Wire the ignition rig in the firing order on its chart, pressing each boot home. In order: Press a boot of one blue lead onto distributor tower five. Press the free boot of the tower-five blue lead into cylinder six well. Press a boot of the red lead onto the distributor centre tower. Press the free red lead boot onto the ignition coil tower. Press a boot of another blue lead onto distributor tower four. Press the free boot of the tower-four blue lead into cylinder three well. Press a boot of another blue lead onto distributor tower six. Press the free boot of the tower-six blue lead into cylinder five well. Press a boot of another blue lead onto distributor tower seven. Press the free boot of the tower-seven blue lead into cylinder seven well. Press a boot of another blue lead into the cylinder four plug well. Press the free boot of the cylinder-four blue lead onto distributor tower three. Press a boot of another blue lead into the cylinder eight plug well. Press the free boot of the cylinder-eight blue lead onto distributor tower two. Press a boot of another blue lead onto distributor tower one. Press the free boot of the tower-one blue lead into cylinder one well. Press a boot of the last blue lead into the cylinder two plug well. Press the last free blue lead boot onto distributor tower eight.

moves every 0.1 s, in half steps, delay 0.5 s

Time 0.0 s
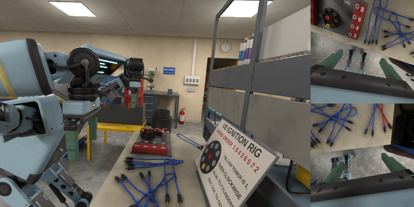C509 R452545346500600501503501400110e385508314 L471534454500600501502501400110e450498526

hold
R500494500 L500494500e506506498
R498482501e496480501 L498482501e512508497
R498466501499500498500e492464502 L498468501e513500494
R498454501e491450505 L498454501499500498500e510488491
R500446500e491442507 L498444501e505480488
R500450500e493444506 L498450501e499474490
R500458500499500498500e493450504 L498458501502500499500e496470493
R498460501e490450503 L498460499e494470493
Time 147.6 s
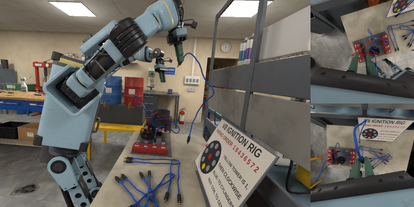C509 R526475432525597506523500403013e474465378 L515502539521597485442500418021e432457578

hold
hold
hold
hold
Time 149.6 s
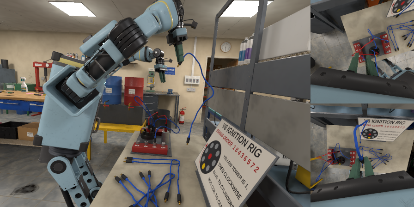C509 R526475432525597506523500403013e474465378 L515502539521597485442500418021e432457578

hold
R511506526501500496500
R525512551503500489500
R531518568503500482500
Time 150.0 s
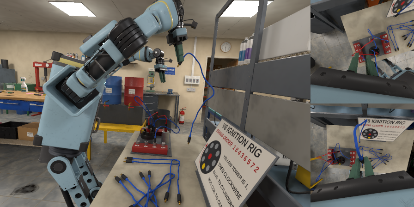C509 R526475432525597506523500403013e474465378 L515502539521597485442500418021e432457578

R533518574504500478500
R533518576506500478500
R535520573506500478500e514500529
R543530565505500480500e515500531
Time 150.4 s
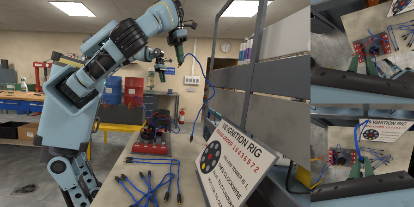C509 R528476436527596506523500403013e475465379 L515502539521597485442500418021e432457578

R548540553504500484500
R553554535504500484500
R557556518503500482500
R558562509503500482500
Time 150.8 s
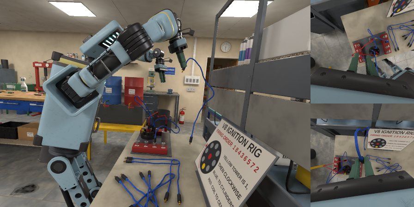C509 R535480452541591510523500403013e479466386 L515502539521597485442500418021e432457578

R558562507505500480500
R557564509504500478500
R555562510505500480500e513532494
R541560512504500484500e512528499
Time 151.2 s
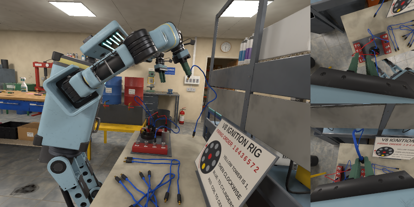C509 R546490463552584512523500403013e483469391 L515502539521597485442500418021e432457578

R520558513502500491500e510526499
R486554516501496496500e504518491
R456548522501490498500
R440546523500488500500
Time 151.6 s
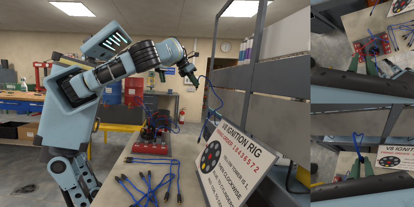C509 R559504465564575515523500403013e487477390 L515502539521597485442500418021e432457578

R434546524500486500500
R434548524500486500500
R434546524500486500500
R444540522500490500500
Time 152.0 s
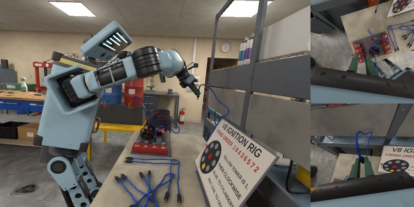C509 R560517468568571518525500403013e489482389 L515502539521597485442500418021e432457578

R453532519500494500500e501500504
R456526522498496501500e504496513
R452524528496498501500
R442532537494498502500
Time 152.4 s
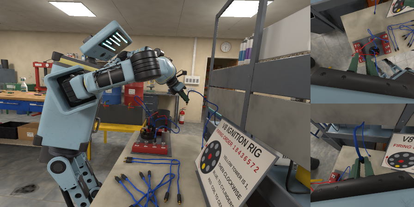C509 R545527474566571525535500406013e488486385 L515502539521597485442500418021e432457578

R432536546494496500500
R427538549494494500500
R426542547496492499500e515502562
R428546547499492498500
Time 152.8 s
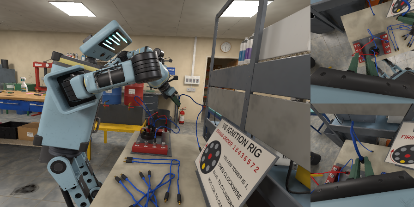C509 R534534478565571527539499408013e489487386 L515502539521597485442500418021e432457578

R430548546502490499500
R433554543504490501500
R438562538509490502500
R452570530508492500500e511546539
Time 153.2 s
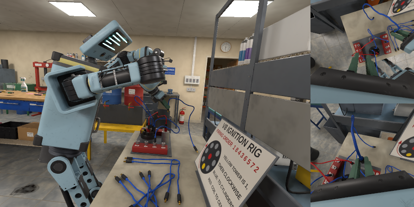C509 R518542488564572526543495410013e493488396 L515502539521597485442500418021e433457578

R468572519504494501500e509546533
R484570511502496501500e506546521
R495566504e504546513
R500554500e501538510
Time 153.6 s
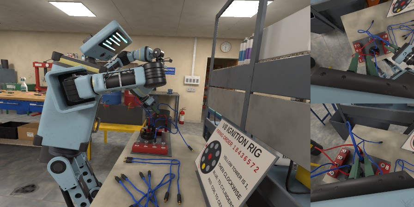C509 R503554497562572532549497413013e496492409 L515502539521597485442500418021e432457578

R499548498e500534508
R500526500
R500508500
hold
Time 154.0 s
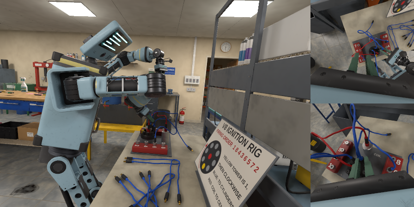C509 R497569501560571537552500415013e498503416 L515502539521597485442500418021e433457578

hold
hold
hold
hold
